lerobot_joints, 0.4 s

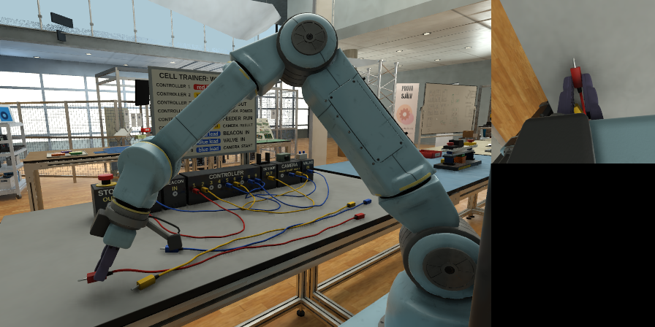R joints -31 30 29 106 -10 26 -32, 373 467 43, 7 45 -89, 99 -15 0, 13. Torso joints 457. Base. Camera -112 507 293, 81 -56 -17, -57 -82 -1
{"j1.pos": -30.6, "j2.pos": 30.3, "j3.pos": 28.8, "j4.pos": 106.0, "j5.pos": -9.9, "j6.pos": 26.1, "j7.pos": -32.1, "grip.pos": 17, "t1.pos": 456.6, "forward.pos": 0.0, "left.pos": 0.0, "turn_left.pos": 0.0}

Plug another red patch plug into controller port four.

{"j1.pos": -24.0, "j2.pos": 22.2, "j3.pos": 25.9, "j4.pos": 109.0, "j5.pos": -7.1, "j6.pos": 29.7, "j7.pos": -28.9, "grip.pos": 0, "t1.pos": 456.6, "forward.pos": 0.0, "left.pos": 0.0, "turn_left.pos": 0.0}
